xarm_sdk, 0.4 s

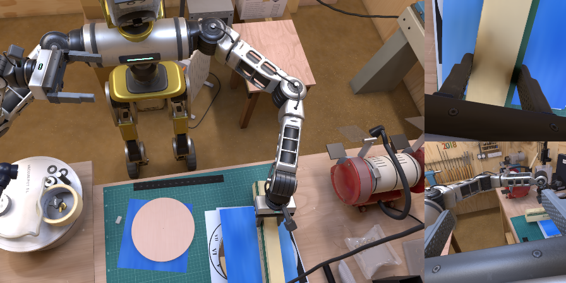R 261 -102 434, 15 99 -7, 99 -14 10, 110. L 598 324 73, 30 -4 -95, -12 -99 0, 53. Camera 732 46 1043, -40 14 -90, 18 98 8
right.set_servo_cartesian([260.9, -102.5, 433.7, 125.8, -83.1, 135.9])
right.set_gripper_position(850)
left.set_servo_cartesian([598.0, 323.5, 72.7, 179.9, -17.8, -6.9])
left.set_gripper_position(413)

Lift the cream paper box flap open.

right.set_servo_cartesian([272.1, -107.6, 431.5, 231.2, -86.7, 29.0])
left.set_servo_cartesian([592.3, 316.1, 110.4, 180.0, -18.2, -7.0])
left.set_gripper_position(390)
